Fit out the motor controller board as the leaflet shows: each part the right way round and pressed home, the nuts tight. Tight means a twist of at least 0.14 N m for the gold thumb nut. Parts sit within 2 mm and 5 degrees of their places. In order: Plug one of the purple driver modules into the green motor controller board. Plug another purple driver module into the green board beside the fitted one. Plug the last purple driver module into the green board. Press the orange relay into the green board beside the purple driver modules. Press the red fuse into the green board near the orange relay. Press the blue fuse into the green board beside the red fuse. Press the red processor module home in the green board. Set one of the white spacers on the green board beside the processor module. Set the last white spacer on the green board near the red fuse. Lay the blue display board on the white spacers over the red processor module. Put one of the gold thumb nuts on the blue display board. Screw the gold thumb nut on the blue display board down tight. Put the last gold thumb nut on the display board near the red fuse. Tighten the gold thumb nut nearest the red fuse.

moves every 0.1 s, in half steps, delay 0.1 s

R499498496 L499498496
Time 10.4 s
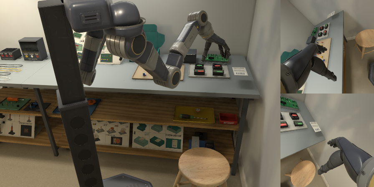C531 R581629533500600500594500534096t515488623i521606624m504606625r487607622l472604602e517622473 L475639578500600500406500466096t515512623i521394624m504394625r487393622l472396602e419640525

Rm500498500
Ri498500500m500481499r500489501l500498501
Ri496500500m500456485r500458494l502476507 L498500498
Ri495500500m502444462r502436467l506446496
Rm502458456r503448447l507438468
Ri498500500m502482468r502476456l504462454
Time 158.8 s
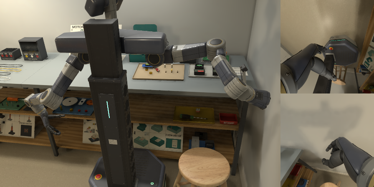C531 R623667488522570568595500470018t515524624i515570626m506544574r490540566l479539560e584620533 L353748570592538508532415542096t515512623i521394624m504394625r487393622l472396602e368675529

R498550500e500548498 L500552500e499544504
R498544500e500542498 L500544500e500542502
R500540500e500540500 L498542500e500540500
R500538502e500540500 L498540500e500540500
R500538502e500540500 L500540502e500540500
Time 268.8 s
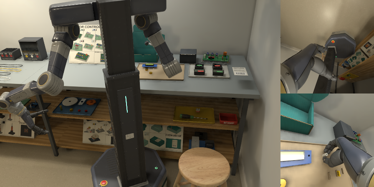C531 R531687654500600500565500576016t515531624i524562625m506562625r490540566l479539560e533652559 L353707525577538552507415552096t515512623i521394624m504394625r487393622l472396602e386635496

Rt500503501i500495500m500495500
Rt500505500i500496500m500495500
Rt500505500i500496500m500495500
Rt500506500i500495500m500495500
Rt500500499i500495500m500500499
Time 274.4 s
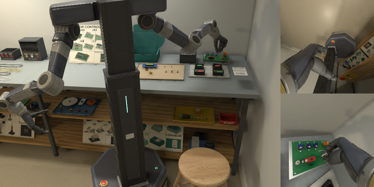C531 R629673669503600500585497552002t515537624i523555625m506554625r490543556l478542551e564630589 L353707525577538552507415552096t515512623i521394624m504394625r487393622l472396602e386635496

R498506498
R498510500
R500510500
R500510500
R500510500
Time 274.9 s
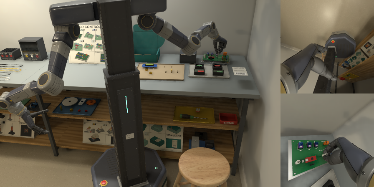C531 R629675669505600500585496552002t515537624i523555625m506554625r490543556l478542551e563631588 L353707525577538552507415552096t515512623i521394624m504394625r487393622l472396602e386635496

R498510500
R498510500
R500510500
R500510498
R498510498
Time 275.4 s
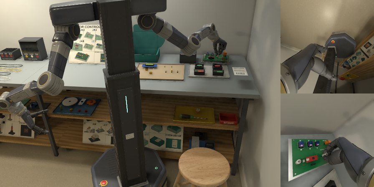C531 R629678669505600500585496552002t515537624i523555625m506554625r490543556l478542551e562632589 L353707525577538552507415552096t515512623i521394624m504394625r487393622l472396602e386635496

R500510498
R500510500
R498510500
R498510500
R500510500
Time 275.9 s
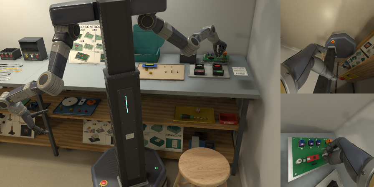C531 R629681669505600500585496552002t515537624i523555625m506554625r490543556l478542551e562633589 L353707525577538552507415552096t515512623i521394624m504394625r487393622l472396602e386635496

R500508500
hold
hold
hold
R500500498t500506498i499497499m500497499
Rt500501500i500499500m500499500
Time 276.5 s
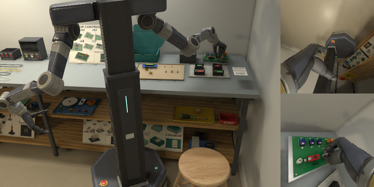C531 R629683669505600500585496552002t515537624i523555625m506554625r490543556l478542551e561633589 L353707525577538552507415552096t515512623i521394624m504394625r487393622l472396602e386635496

Rt500499500i500501500m500501500
R498500500t500497500i500503500m500503500
Rt500496500i500504500m500504500
Rt500493500i500507500m500510500r500499502l500499501
Rt500486500i500515500m500517500r500498504l501498503
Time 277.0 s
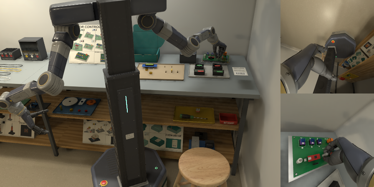C531 R629683669505600500585496552009t515534624i524558625m506557626r490543556l478542551e561633589 L353707525577538552507415552096t515512623i521394624m504394625r487393622l472396602e386635496

Rt500486500i500516500m500517500r500499503l501498506
Rr500499506l500500504
Rr500499505l500499503
Rr500499505l500500502
Rr500500502
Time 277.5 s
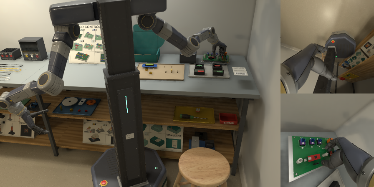C531 R629683669505600500585496552042t515519625i524576625m507576626r490541563l478540556e561633589 L353707525577538552507415552096t515512623i521394624m504394625r487393622l472396602e386635496

Rr500500502l501500502
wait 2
Rl500500501
R500496500
R500494500
R500488498
R498482498
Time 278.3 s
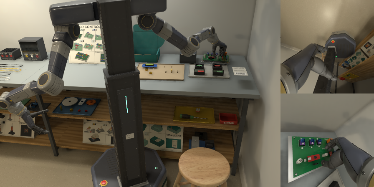C531 R629683669505600500585496552043t515518625i524576625m507576626r490540566l478539559e561633589 L353707525577538552507415552096t515512623i521394624m504394625r487393622l472396602e386635496

R498478500
R498476500
R498462498
R491440498e507490494
R469428497500498500500
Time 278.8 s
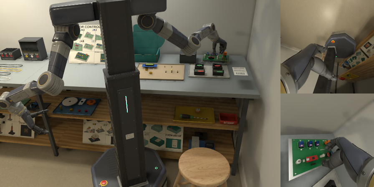C531 R628676669505600500585496552043t515518625i524576625m507576626r490540566l478539559e563631588 L353707525577538552507415552096t515512623i521394624m504394625r487393622l472396602e386635496

R433430494500492500500
R404446492498484502500
R386470492499476504500
R377488492499472504500e472532465
R375498490497474505500e467536472
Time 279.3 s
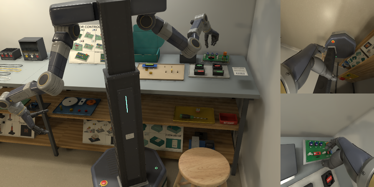C531 R609660668505600501579496561043t515518625i524576625m507576626r490540566l478539559e561633580 L353707525577538552507415552096t515512623i521394624m504394625r487393622l472396602e386635496

R375500490497476505500
R376500492499476504500
R374502493499476504500
R373502491497476503500
R375502490497476503500
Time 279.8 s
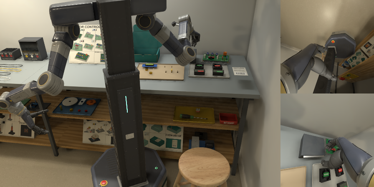C531 R575660665503600501563498578043t515518625i524576625m507576626r490540566l478539559e552642573 L353707525577538552507415552096t515512623i521394624m504394625r487393622l472396602e386635496

R376502492499476504500e471526498
R376502492501476504500e470528502
R376502492500476502500e475522507
R375502490498476502500
R377502490498476502500
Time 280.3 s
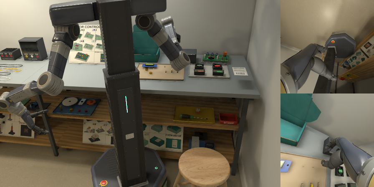C531 R541660662501600501544499590043t515518625i524576625m507576626r490540566l478539559e545649573 L353707525577538552507415552096t515512623i521394624m504394625r487393622l472396602e386635496

R381512491500474502500
R386526492500472502500
R402544493498478502500e490508500
R431562494e499498488
R461568498500498500500e504494479
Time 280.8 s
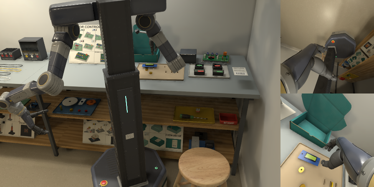C531 R509666660500600500522500598043t515518625i524576625m507576626r490540566l478539559e540652576 L353707525577538552507415552096t515512623i521394624m504394625r487393622l472396602e386635496

R484562499e509490477
R496550499
R502534500
R502518500
hold
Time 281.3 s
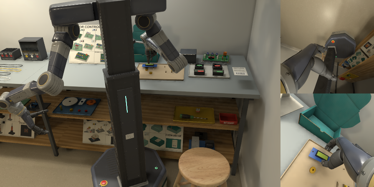C531 R504681660501600500521499598043t515518625i524576625m507576626r490540566l478539559e542650571 L353707525577538552507415552096t515512623i521394624m504394625r487393622l472396602e386635496

hold
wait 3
R502500502
hold
hold
hold
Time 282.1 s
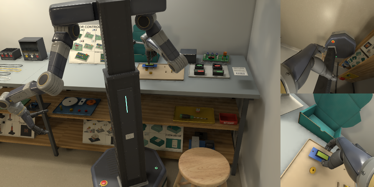C531 R504681660500600500521500598043t515518625i524576625m507576626r490540566l478539559e542650571 L353707525577538552507415552096t515512623i521394624m504394625r487393622l472396602e386635496

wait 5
R500512500500496502500t500504500i500497500m500496500
R500522500498492502500i500498500m500498500
R502522498t500508499i500496500m500496499r500500498l501500498
R500518500500498500500t500501500i500499500m500499500r500500501l501500500
R500512500t500505499i500497500m500496499r500500499
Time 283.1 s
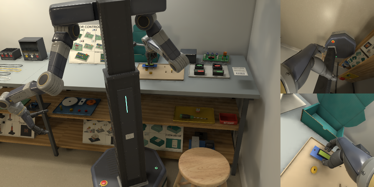C531 R504685659499600500518500598034t515524624i524573625m506572625r490540565l479539559e544649570 L353707525577538552507415552096t515512623i521394624m504394625r487393622l472396602e386635496

R500506500t500498500i500499500m499500500r500500501
Rt500503499i500497499m500498499
Rt500498500i500499500m500500501
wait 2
Rt500502501i500497500m500496500
Ri500495500m500494499
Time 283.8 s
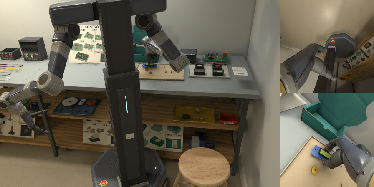C531 R504687659500600500517500598032t515524624i524570625m506571626r490540566l479539559e544649569 L353707525577538552507415552096t515512623i521394624m504394625r487393622l472396602e386635496

Rt500504500i500495500m500494499
Rt500505500i500495500m500500499
Rt500504499i500499499m500498499
Rt500510498i499497499m500496499r500500498l500500499
Rt501515496i499494498m500493498r500500497l500500497
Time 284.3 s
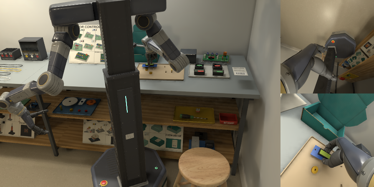C531 R504686659500600500517500598027t515525625i524567625m506567625r490540566l479539559e544649569 L353707525577538552507415552096t515512623i521394624m504394625r487393622l472396602e386635496

Rt501516496m500492498
Rr500500497
Rr500500497l501500498
Rl501501498
R502494500r500500497l501501498
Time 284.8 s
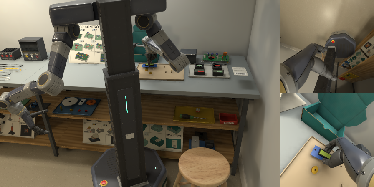C531 R504686659500600500518500598027t514525625i524566625m507567626r490540561l479540556e544649569 L353707525577538552507415552096t515512623i521394624m504394625r487393622l472396602e386635496

R502488500l500500498
R500480502m499492497r500501497l500500498e504500507
R500470500
R502450500r500501498l500501498
R504428501
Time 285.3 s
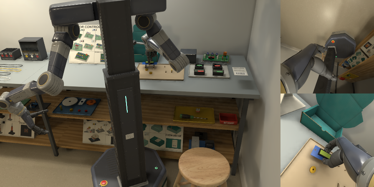C531 R504681659500600500518500598027t514525625i524566625m506567626r490541558l479540553e544649571 L353707525577538552507415552096t515512623i521394624m504394625r487393622l472396602e386635496

R519410502e485518536
R538404504r499501499l500501499e508502547
R565416508500502500500e530484536
R595436512500504500500
R614462514500506500500r500502499
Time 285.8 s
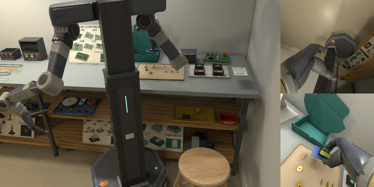C531 R515658661500600500518500598027t514525625i524566625m506567626r490542556l478542551e544650579 L353707525577538552507415552096t515512623i521394624m504394625r487393622l472396602e386635496

R620482515500506500500
R622494515500506500500
R624498514
R624500514502504500500
R622500515502506500500
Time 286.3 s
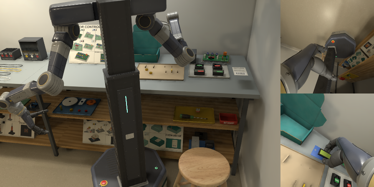C531 R548654665499600499522501597027t514525625i524566625m506567626r490543556l478542551e552643574 L353707525577538552507415552096t515512623i521394624m504394625r487393622l472396602e386635496

R621500513500506498500e523478501
R619500513500506498500
R620500515
R622500515502504500500
R622502515502506500500
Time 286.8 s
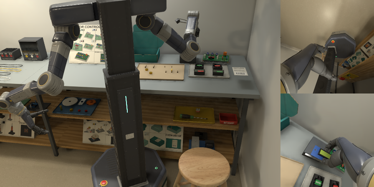C531 R582654669499600499527501596027t514525625i524566625m506567626r490543556l478542551e559635575 L353707525577538552507415552096t515512623i521394624m504394625r487393622l472396602e386635496

R620504515502506498500
R616516514502506498500e521474539
R607532512500506498500e513482542
R582554511500504498500
R553566507
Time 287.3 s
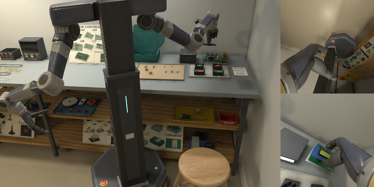C531 R613659673499600500532501595027t514525625i524566625m506567626r490543556l478542551e566626584 L353707525577538552507415552096t515512623i521394624m504394625r487393622l472396602e386635496

R525568503
R506558501
R498540500
R498524498
R498510498
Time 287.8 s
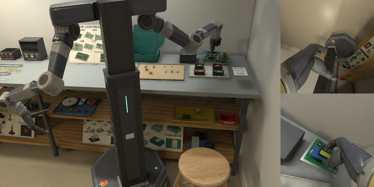C531 R618674673499600500532500595027t514525625i524566625m506567626r490543556l478542551e565628588 L353707525577538552507415552096t515512623i521394624m504394625r487393622l472396602e386635496

hold
hold
hold
R500500500
hold
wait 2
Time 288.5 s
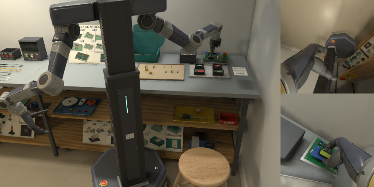C531 R619675673500600500532500595027t514525625i524566625m506567626r490543556l478542551e564629588 L353707525577538552507415552096t515512623i521394624m504394625r487393622l472396602e386635496

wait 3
R496498499500504498500
R494498499500508498500
R496500499502506498500
R498502498
R500504500500500500500
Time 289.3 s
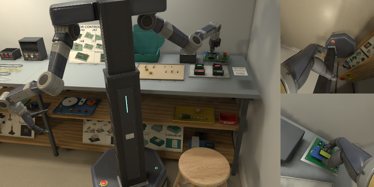C531 R618675673501600500536500593027t514525625i524566625m506567626r490543556l478542551e564630587 L353707525577538552507415552096t515512623i521394624m504394625r487393622l472396602e386635496

R500506500
R498506500
R498506500
R500506500
R498506500
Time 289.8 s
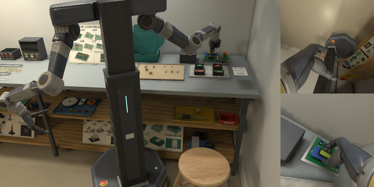C531 R618677673501600500536500593027t514525625i524566625m506567626r490543556l478542551e563630587 L353707525577538552507415552096t515512623i521394624m504394625r487393622l472396602e386635496

R498506498
R500506498
R500508500
R498508500
hold
